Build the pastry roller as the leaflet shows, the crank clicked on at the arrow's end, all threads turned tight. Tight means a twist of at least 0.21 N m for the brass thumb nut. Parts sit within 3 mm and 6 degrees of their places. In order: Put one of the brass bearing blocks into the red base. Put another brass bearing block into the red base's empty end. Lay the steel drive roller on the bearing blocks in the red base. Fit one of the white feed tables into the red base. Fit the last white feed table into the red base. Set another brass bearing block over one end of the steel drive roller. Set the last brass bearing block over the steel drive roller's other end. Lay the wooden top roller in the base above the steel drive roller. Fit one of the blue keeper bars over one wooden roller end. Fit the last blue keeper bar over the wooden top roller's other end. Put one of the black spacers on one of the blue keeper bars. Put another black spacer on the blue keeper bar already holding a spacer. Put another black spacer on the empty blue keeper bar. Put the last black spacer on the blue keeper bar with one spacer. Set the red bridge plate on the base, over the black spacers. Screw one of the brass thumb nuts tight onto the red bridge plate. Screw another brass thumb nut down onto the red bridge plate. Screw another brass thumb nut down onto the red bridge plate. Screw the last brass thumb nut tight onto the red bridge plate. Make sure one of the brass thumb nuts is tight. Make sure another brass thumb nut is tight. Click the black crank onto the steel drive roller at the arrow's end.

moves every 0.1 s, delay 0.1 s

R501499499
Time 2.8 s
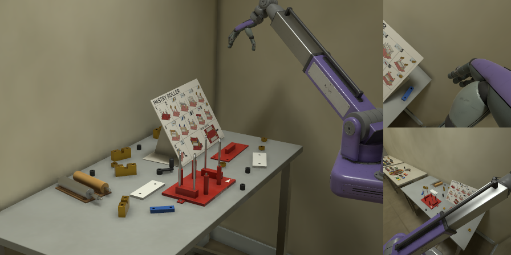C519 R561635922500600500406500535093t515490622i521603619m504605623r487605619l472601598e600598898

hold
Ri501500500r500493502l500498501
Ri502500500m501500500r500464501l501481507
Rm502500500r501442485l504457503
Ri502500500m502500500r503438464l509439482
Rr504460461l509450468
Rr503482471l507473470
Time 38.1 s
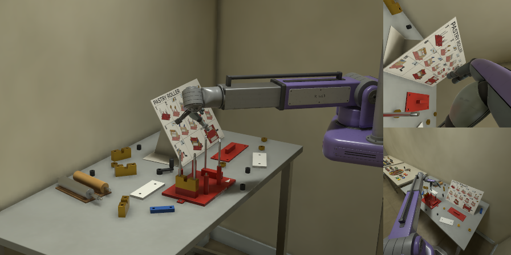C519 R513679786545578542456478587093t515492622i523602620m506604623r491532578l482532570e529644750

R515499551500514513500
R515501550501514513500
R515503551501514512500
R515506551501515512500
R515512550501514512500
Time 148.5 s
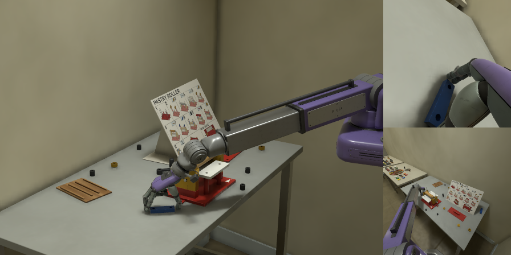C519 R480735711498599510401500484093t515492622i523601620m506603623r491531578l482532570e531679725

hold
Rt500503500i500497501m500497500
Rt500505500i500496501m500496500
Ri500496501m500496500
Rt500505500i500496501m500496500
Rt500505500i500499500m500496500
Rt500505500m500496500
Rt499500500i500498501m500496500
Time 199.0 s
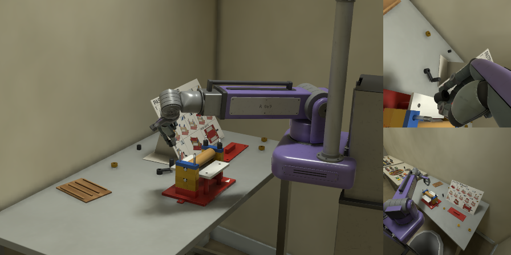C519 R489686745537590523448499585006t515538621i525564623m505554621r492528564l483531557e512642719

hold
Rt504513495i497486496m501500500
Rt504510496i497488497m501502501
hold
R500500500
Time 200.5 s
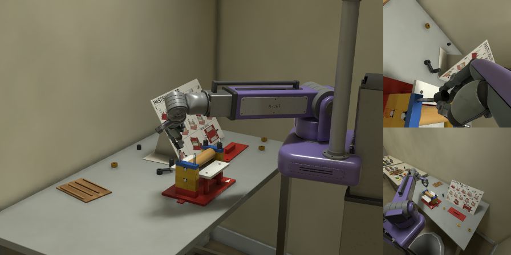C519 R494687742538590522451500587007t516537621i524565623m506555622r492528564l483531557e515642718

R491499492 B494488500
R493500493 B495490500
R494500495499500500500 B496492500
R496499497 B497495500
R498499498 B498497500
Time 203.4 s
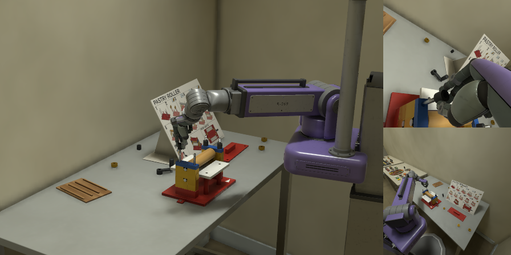C519 R497688742508599512452494587007t516537621i524565623m506555622r492528564l483531557e532642724

R501516501
R501523501
R501523501
R500518501t501510497i498487497
R500509501t501512496i498486497
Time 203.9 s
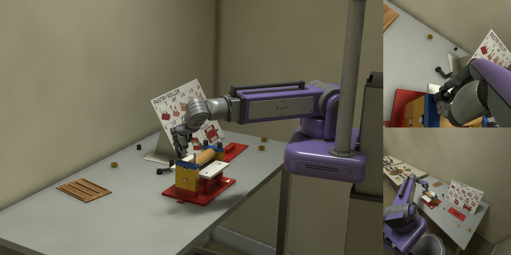C519 R496697742508599512452494587007t516537621i524565623m506555622r492528564l483531557e532649724

R501503501t501509497i498488497
R501500501t503510496
Rt504511496i497488497
Rt504513495i497487497m500499500
Rt502507498i499493499r500500499
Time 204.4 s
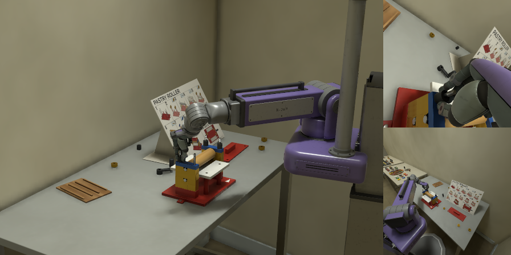C519 R496700742508599512452494587007t514537621i524564623m506555622r492528564l483531557e532651724

Rt499500500i501500500m500501500r500500501
Rt500499500r499500500
Rt500499500i500501500m500502500r500500499
Rt500499500i499501500m500502500r500500499
Rt500499500i499501500m500502500
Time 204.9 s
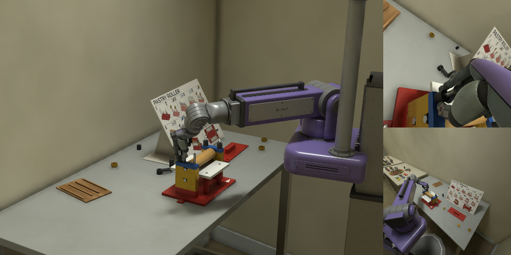C519 R496700742508599512452494587009t514536622i525565623m506555622r492528565l483531557e532651724

Rt500495500i499505500m500507501r500500501l500500501
Rt501490500i499509500m500514501r500500504l500500502
Rt501488500i499507499m500513501r500502509l500500509
Rt501489500i500502499m500508500l500500506
Rt501492500i500497500m500502500r499502508l499501510
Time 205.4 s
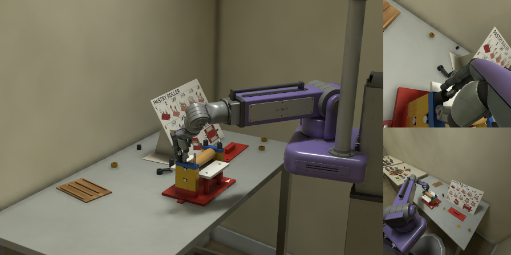C519 R496700742508599512452494587027t515528621i524573623m506568623r492529569l483531559e532651724

Rt501494500
R500492502r499501503l500502506
R498478505499502501500t501499501l500501502
R494468512499504502500t500502501i500501500m500501500l500501502
R489468521500506503500t499504500
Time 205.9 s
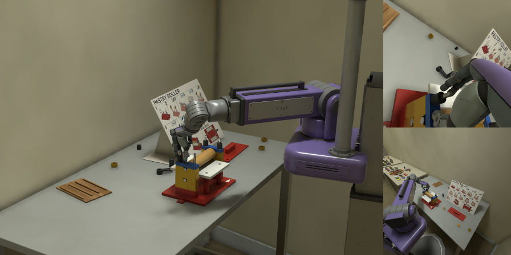C519 R496696743508599511452494588035t516520621i524570623m506570623r491531578l482532569e532648725

R483478531500509504500
R478493539499513506500
R474507544499515507500t500501500
R473517546500515507500
R473523546500514507500
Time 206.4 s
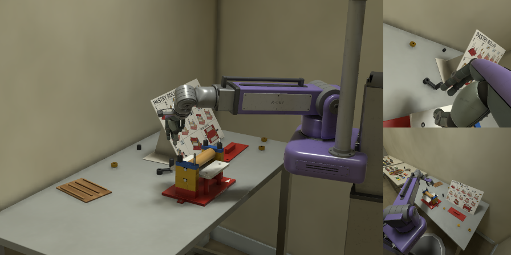C519 R486689759502600508470492595032t515523622i524571623m506571623r491531578l482532570e522642736

R474526546500514507500
R480520535501512506500
R490510519
hold
hold
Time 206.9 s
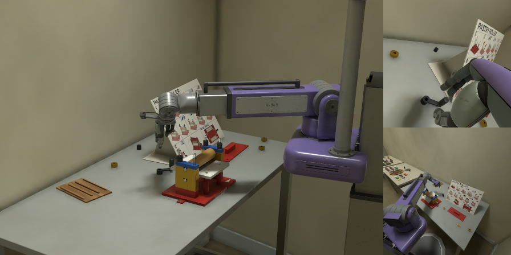C519 R475699777494599509491490599032t515524622i524571623m506571623r491531578l482532570e509651749

hold
R501500501 B500501500
B502508500
B505520500
B508535500
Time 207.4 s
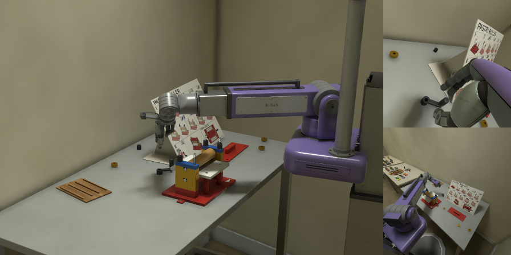C519 R475699777494599509491490599032t515524622i524571623m506571623r491531578l482532570e509652748

B510547500
B512556500
B514559500
B513557500
B512552500
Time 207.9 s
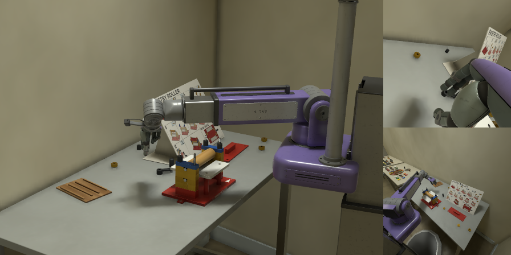C519 R461699755494599510491490599032t515524622i524571623m506571623r491531578l482532570e495652727

B510543500
B507530500
B503515500
hold
hold
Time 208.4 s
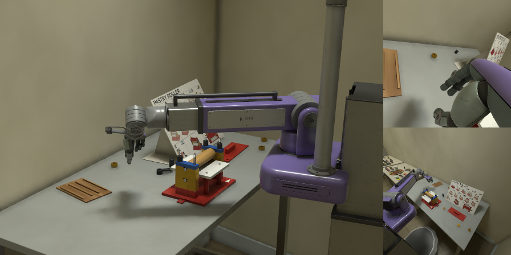C519 R450699738494599510491490599032t515524622i524571623m506571623r491531578l482532570e485652710

hold
hold
hold
hold
hold
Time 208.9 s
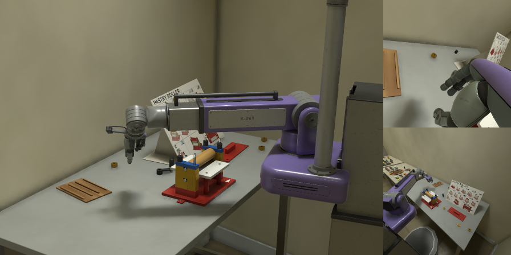C519 R450699739494599510491490599032t515524622i524571623m506571623r491531578l482532570e485652710

R492503520500506503500
R483506540500512506500
R479509551500515507500
R480508550501515507500
R482508551501515507500
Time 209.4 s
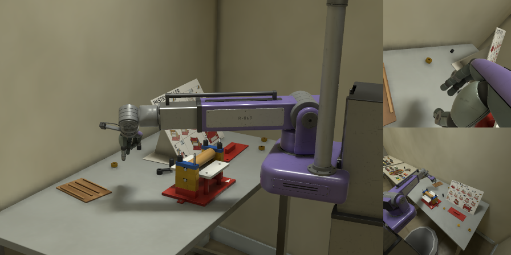C519 R444702754488599511507490599032t515524622i524571623m506571623r491531578l482532570e478654719

R483508552501515507500
R486508552502515507500
R488509552502515507500
R491509553502515507500
R494509553503515507500
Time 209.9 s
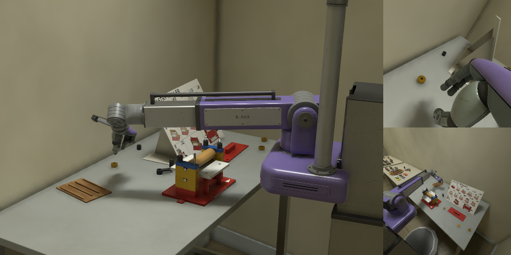C519 R435707780481597517535490593032t515524622i524571623m506571623r491531578l482532570e465659740

R496509554503515507500
R498509553503515507500
R502510553503515507500
R505511553503515507500
R508511552503516507500
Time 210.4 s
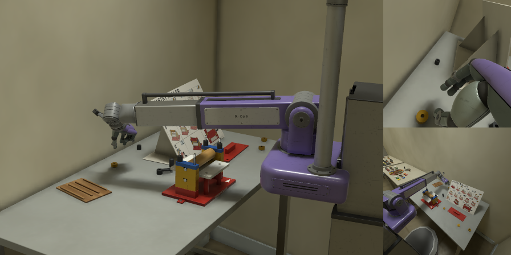C519 R434712808475593528559492580032t515524622i524571623m506571623r491531578l482532570e457665761

R510511551504516507500
R513512551504516507500
R515513550504517507500
R516514549504517507500
R517515546505517506500
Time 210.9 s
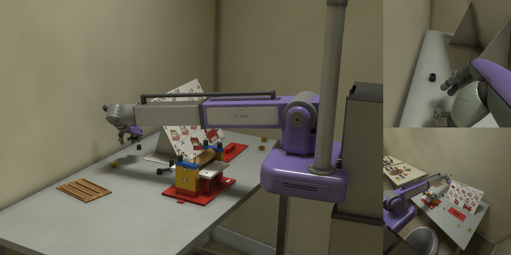C519 R439719835474588541581497559032t515524622i524571623m506571623r491531578l482532570e455673784

R516515539505515505500
R513513531504512504500
R508507518502507503500
hold
hold
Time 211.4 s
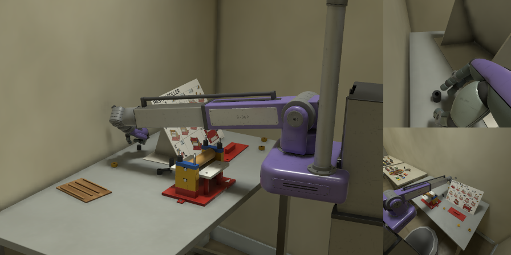C519 R445725851477583551591500541032t515524622i524571623m506571623r491531578l482532570e455681800

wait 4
R501498499
hold
hold
hold
R508510510
R513520520
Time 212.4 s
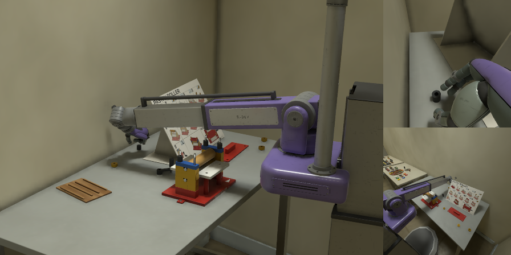C519 R445725851477583551591500541032t515524622i524571623m506571623r491531578l482532570e455680800

R511523522
R504518516
R501510508
R501503503
hold
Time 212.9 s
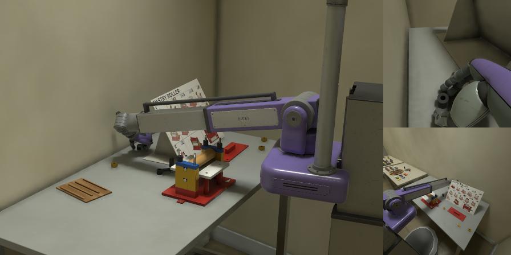C519 R449734859477583551591500541032t515524622i524571623m506570622r491531578l482532570e457688807

Rt500503500i500493499m500498500
Rt500504500i500491499m500496500
Rt500504500
Rt500504500i500496500
Rt500504500i500498500m500496500
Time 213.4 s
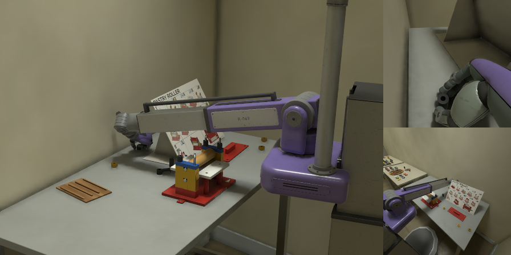C519 R449734859477583551591500541022t515527622i524563622m507567622r491531578l482532570e457689807

Ri500497500
Rt500504500i500497499m500496500
Rt500504500m500496500
Rt500499500i500502500m499496500
Rt500499500i500503501m499496501
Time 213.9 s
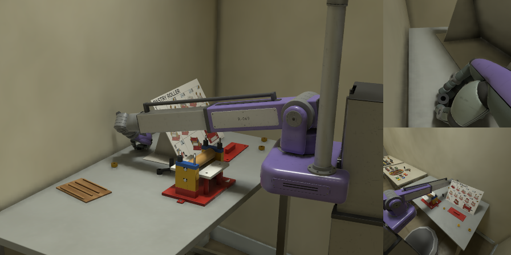C519 R449734859477583551591500541016t515531622i524561622m507564623r491531578l482532570e457689807

Ri500503501m499495500
Rm500495500
Rm500494499
Rm500494500
Rt500506499i499496500m499498499
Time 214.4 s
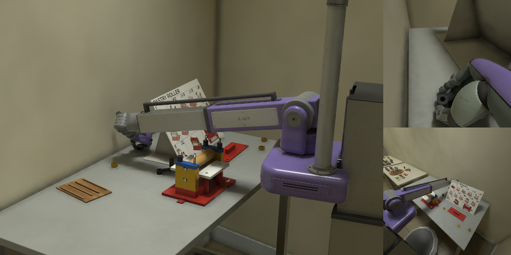C519 R449734859477583551591500541017t515529622i524565623m507559623r491531578l482532570e457689807

Rt501513496i499493498m499496497r501499497l501500498
Rt502520493i498490498m499493496r501499496l502499496
Ri499492498m499491495
R500491499m499490496r500499496l502499496
R500474499i499491498r500499496l501499496
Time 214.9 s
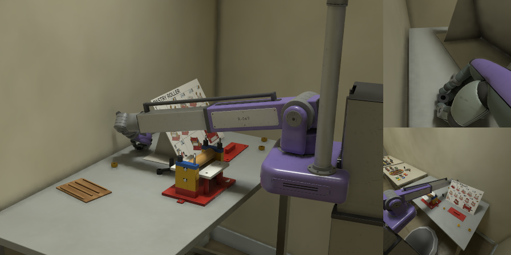C519 R449734859477583551591500541011t515534621i523562623m506559622r492530575l483531566e457689807

R501456499t501513495i499492498m500492497r500499496
R502446500t500510497i499494499m500494498r500499496l501499496
R502443499t500511496r500499496l501500496
R501442499t501513495r500499496
R500440497t501512496r500499496l500500498
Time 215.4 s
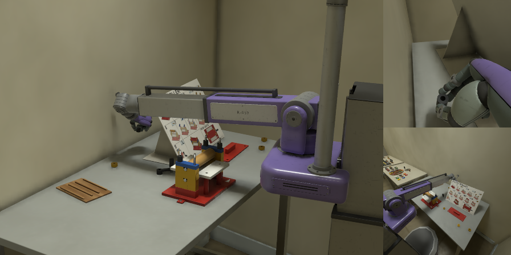C519 R449710859477583551591500541012t515532622i524560622m506558623r492529569l484530560e458670807

R500440496500499500500t501513495r500499496l500500498
R500442491500498500500t501515494i499493498m500492496r500500496
R500444485501497500500t502517494l500501499
R498449475501496500500i499492498
R497457464500495500500r500501497
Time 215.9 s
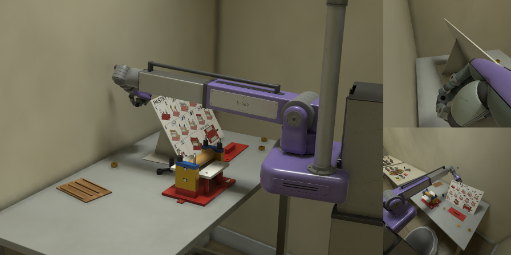C519 R448681854475583550590500544011t515533621i524561622m507558623r492528565l483531557e459644803

R496468455500493500500t501516494
R495478448500492500500
R494487444500491500500
R494494443500491500500
R494500444500491500500
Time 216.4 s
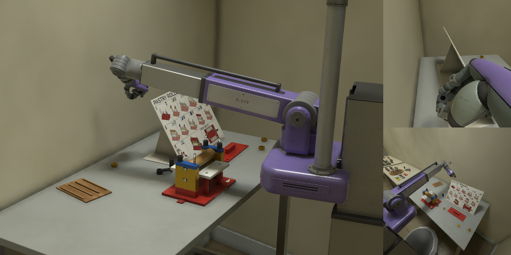C519 R445668829469583546583500556011t515533621i524561623m507558623r492529564l483531556e462632781

R494503444500491500500
R494507443500491501500t501513495i498493498m499493497
R495510444500491501500t501515494i498492498m499492496
R495514445499491500500t502516494m499491496
R495517446499492500500
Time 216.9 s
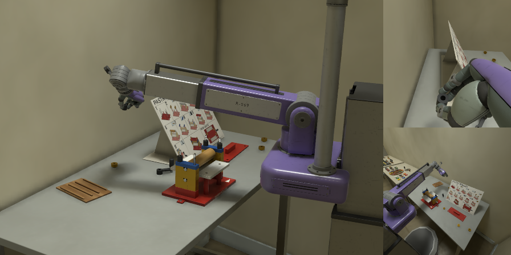C519 R441671799461582541573500569011t515533621i523561623m507558622r492529564l483531556e466634754

R494521448499492500500
R495525449499492500500
R496521462499493500500t501514495i499493498m499493497
R499510481t501516494i499492498m499492497
R501502496
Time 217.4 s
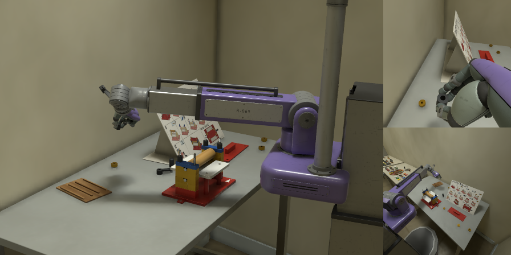C519 R437682775457583536563500577011t515533621i524561622m506558622r492529564l483531556e469643733

Rt500511497i499494499m500495498
hold
R501499501500500500500i499495499
R501499501t502512496
B497500500
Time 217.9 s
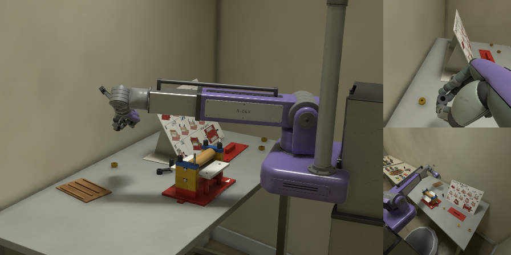C519 R437682774457583535563500578012t514532622i524560622m507558623r492529564l483531556e469644732

B490498500
B478496500
B466493500
B456492500
B448490500
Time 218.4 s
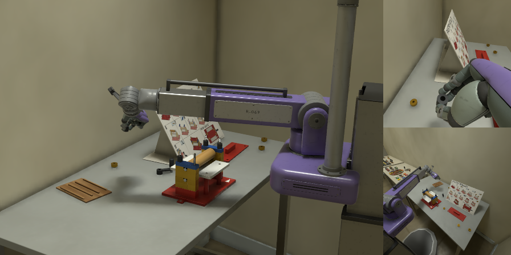C519 R448682773457583535563500578012t515532622i524560622m507558623r492529564l483531556e478644731

B441489500
B436488500
B434488500
B434488500
B437488500
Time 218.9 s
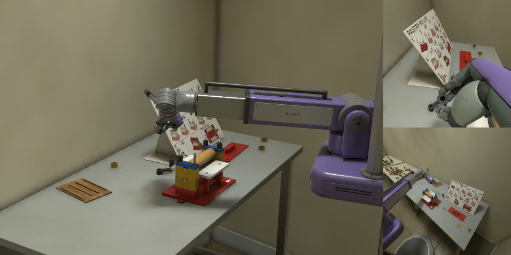C519 R480682767457583535563500578012t515532622i524560622m507558623r492529564l483531556e509644725

B441489500
B446490500
B455492500
B465493500
B476495500
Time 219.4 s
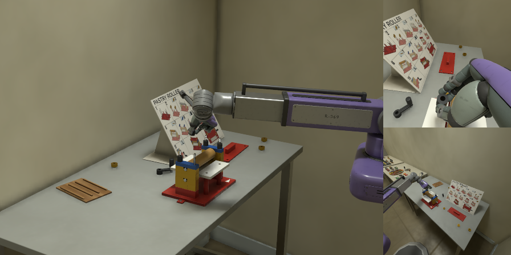C519 R509682763456583535563500578012t515532622i524560622m507558623r492529564l483531556e538644721

B488498501
hold
hold
hold
hold
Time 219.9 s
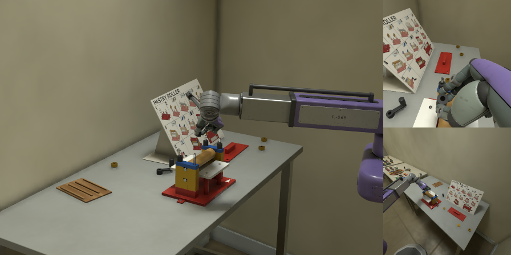C519 R513682762456583535563500578012t515532622i524560622m507558623r492529564l483531556e545644719

R499502481500497500500
R496506461500494500500
R494508450500492500500
R495507452500492500500t502514495i499495499m499494498
R496506459500493500500t502516494i499494498m499493497
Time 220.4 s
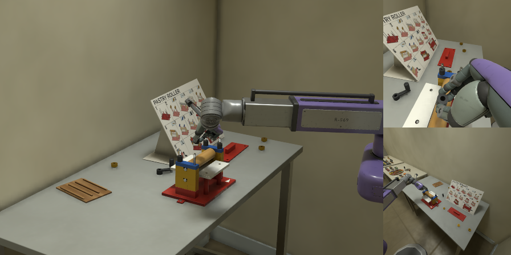C519 R510685746454583532556500583012t515532622i524560622m507558623r492529564l483531556e546646709

R497505467499494500500t502518493i499493498m499492496
R498503481t502514495i499493498m500493497
Rt501511496i499494499m500495498
hold
R501499501
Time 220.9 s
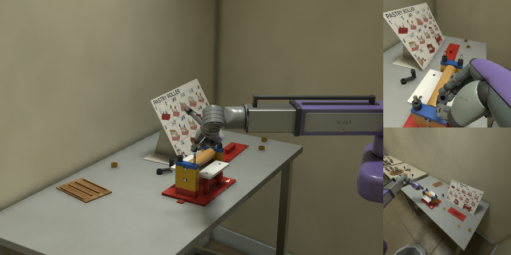C519 R509687734452583528551500586011t515533622i524561623m506558623r492529564l483531556e547648698

hold
R501499500500500499500
R501500501499500496500
R501500501498500493500
R500500501497500492500
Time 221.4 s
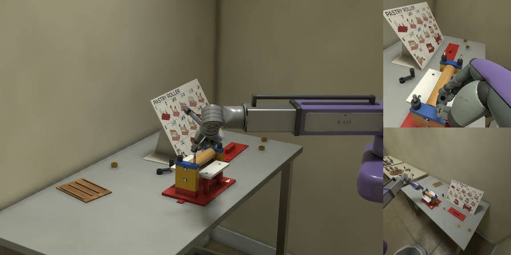C519 R509687734455585527551499586011t515533622i524560622m506558623r492529564l483531556e546647698

R500502500498500494500
R501506500
R502513501500500499500
R501520501
R501523501
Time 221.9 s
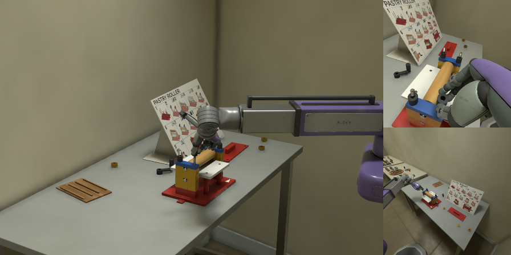C519 R509692734461589526550497586011t515533622i524560622m506558623r492529564l483531556e542649698

R501521501
R501514501
R501506501
hold
Rt501512496
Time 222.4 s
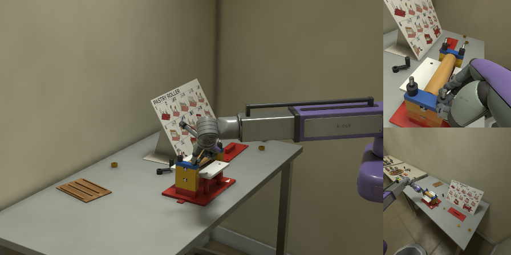C519 R509699734461589526551497586011t515533622i524561622m506558623r492529564l483531556e542656698

Rt501511496
hold
hold
hold
R501500501
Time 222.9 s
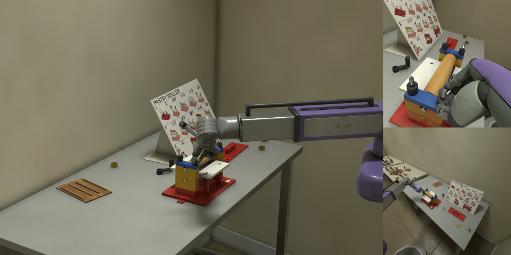C519 R509699734461589526550497586012t515533622i524560622m506558623r492529564l483531556e542656699

hold
hold
Rt501513495i499494498m500494497
Rt502515495i498493498m499493497
hold
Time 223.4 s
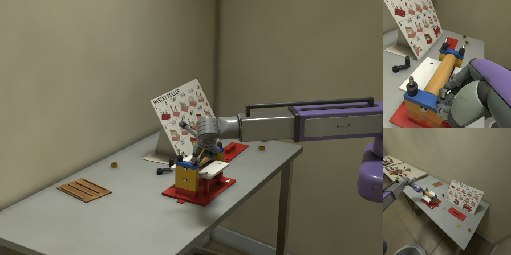C519 R509699734461589526550497586011t515533621i524561622m507558623r492529564l483531556e542656699

Rt501510497i499494499m499495498
Rt500505498i500497499m500498499r500500499
Rt499500500i501500500m501500500r500500501l500500501
Rt500499500m501501500r499500500l499500500
Ri500501500r500500499l500500499
